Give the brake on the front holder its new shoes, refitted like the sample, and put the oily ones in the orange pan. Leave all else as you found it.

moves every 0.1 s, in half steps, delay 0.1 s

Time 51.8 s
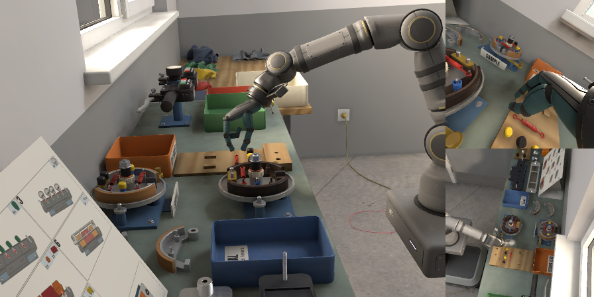C520 R500594524495595469400494497006t513526604i513553605m506536560e602534532

R504468368500494510500
R503476382498496508500m499500501
R503484400499496506500
R503496431
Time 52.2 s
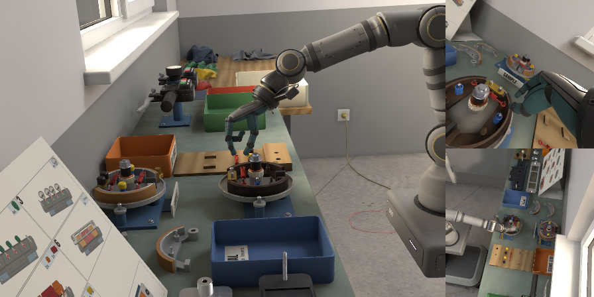C520 R500589502490594468401488494006t513526604i513553605m505536562e607532524

R501504459499498504500
R500506482
R499502494
hold
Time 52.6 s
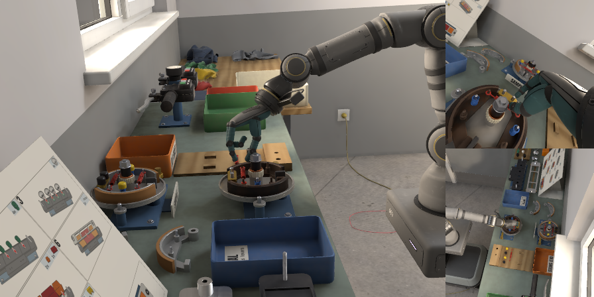C520 R501589494489594468401486493006t513526604i513553606m505536562e607532522

hold
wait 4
R502514502
R502528502
R501534504
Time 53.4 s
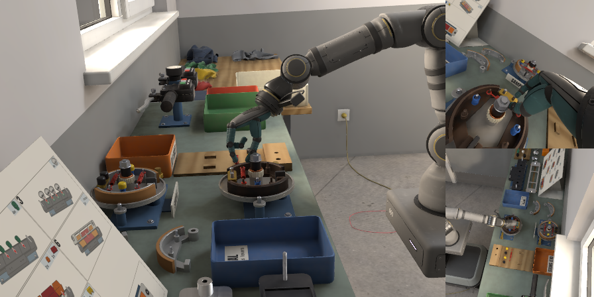C520 R501591494489594468401486493006t513526604i513553606m505536562e607532522

R502528502
R500518502
hold
hold
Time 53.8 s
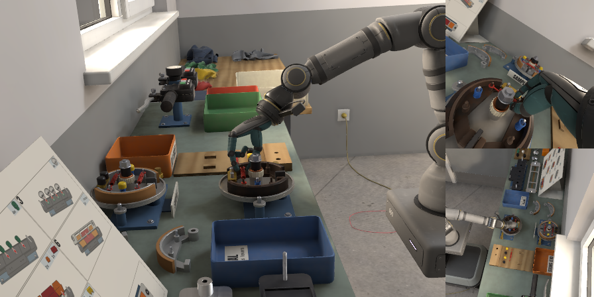C520 R501595494489594468401486493006t513526604i513552605m505536562e606532523

R500502502
hold
Rt499500500
hold
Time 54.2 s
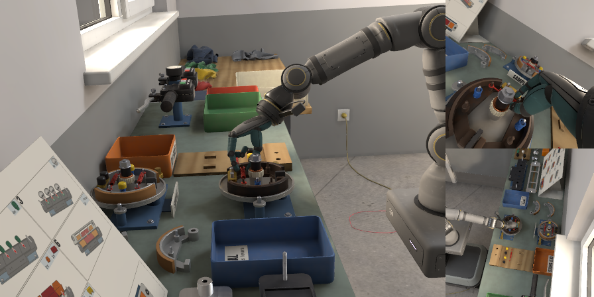C520 R501595494489594468401486493006t513526604i513552605m505536562e606532523

Rt500502500i500498500
Rt500504500i500495500
hold
R500502502500498498500t500503501i501494500
hold
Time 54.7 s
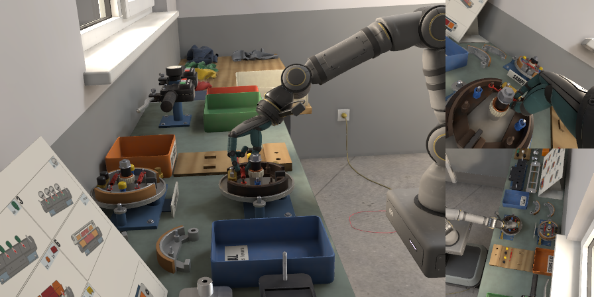C520 R501595494489594468401486493002t513529604i513550606m505536562e606532523

Rt500503499i501495498
Rt500507497i501492496m501500498
Rt501507497m501500497
R500496500t501509497i501491497
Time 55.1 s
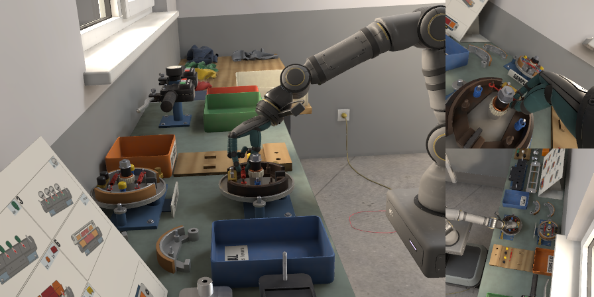C520 R501595495490594468401486492000t513529604i514547605m505536561e606532523

R500480500m500500497
R499462506m500500497
R494460529500502498500
R487468559501504496500
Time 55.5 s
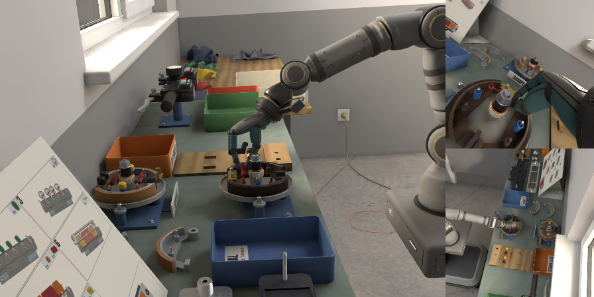C520 R501592495490594468401487492000t513529604i513547605m506536557e607532522

R480488592499504494500m500500497
R477506614500504492500
R475520624500504492500
R475528625500504490500e463522557
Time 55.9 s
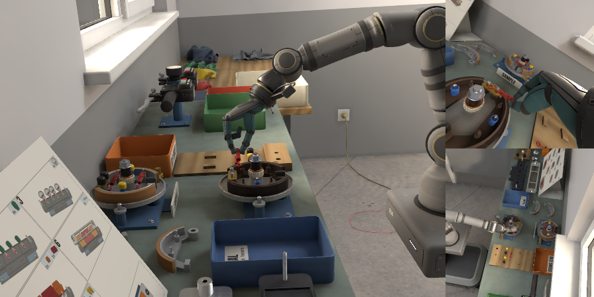C520 R498589508492594468401490494000t513529604i513547605m506536555e604533526

R475534624500506492500m500501499e460528561
R475540622500506492500
R476546620502506492500
R478550612502504492500
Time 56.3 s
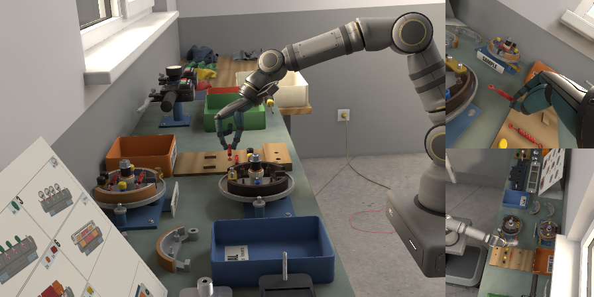C520 R494595529496595468400495497000t513529604i513547605m506537554e598537536

R482550590501504494500
R488548565499502496500
R492542535
R497534516
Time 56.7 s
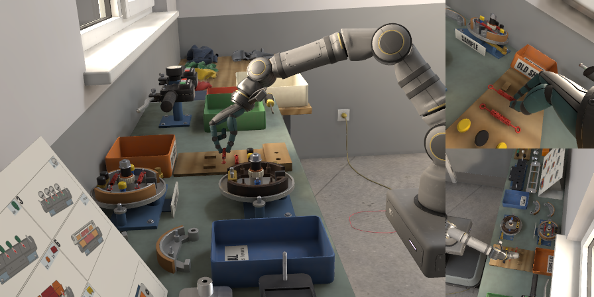C520 R491604546499595469400499500000t513529604i513547605m506537554e591544544

hold
R500508500
hold
hold
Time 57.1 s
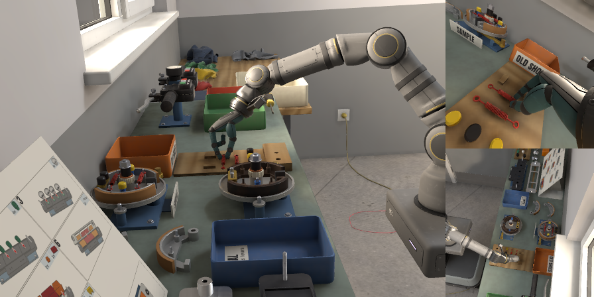C520 R490608548500595468400500500000t513529604i513547605m506537554e590546546

hold
Rt501507498i501494498m500500499
Rt500502499i500498499
Rt500499500i500501500m500500501
Rt500499500i500501500m500500501
Rt500498500i500502500
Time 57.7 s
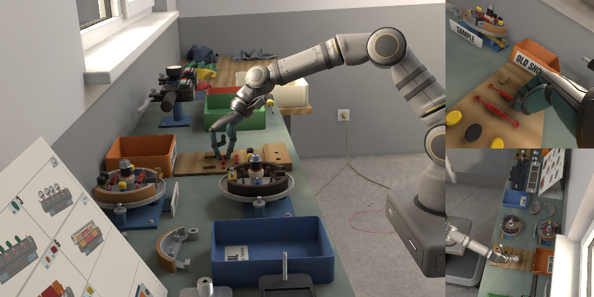C520 R490608548500595468400500500002t513528604i513548605m506537553e590546546

Rt500498500i499502500
Rt500494500i499507500m500500501
Ri499508500m500501503
Ri500506500m500499506
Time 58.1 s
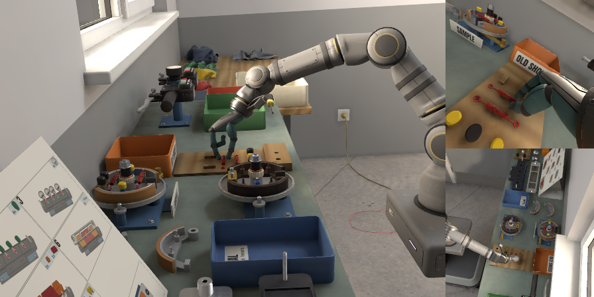C520 R490608548500595468400500500006t513526604i513551605m506537554e590546546

hold
R500498500m499500503
R500486500m499500502
R499472496502500498500m500500502
